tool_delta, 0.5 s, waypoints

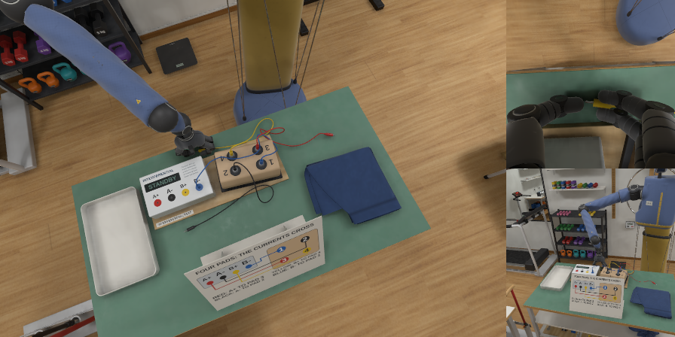R -267 1045 403, 0 100 1, 97 0 25, 20, tips 0 -22 159, 15 21 160, -15 20 160. Base. Camera 1047, -3 95 30, 100 3 0

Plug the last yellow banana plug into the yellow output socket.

R500500500500500500501t500500500i500501500m500501500 B500500500
